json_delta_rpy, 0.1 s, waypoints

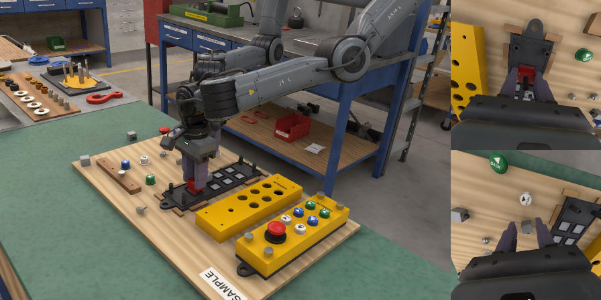R 443 -55 60, 0 1 -100, -49 87 0, 40. L 562 72 58, 0 0 -100, 11 -99 0, 35. Base. Camera 986 750 565, -53 -71 -47, -81 58 5

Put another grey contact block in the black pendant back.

{"right": {"position": {"x": 0.1, "y": 0.0, "z": -4.4}, "rotation": {"roll": -0.4, "pitch": -0.3, "yaw": -0.9}}, "left": {"position": {"x": 0.0, "y": 0.2, "z": 0.9}, "rotation": {"roll": -0.2, "pitch": -0.2, "yaw": 0.2}, "grip": 0.27}, "base": {"forward": 0.0, "left": 0.1, "turn_left": 0.0}}
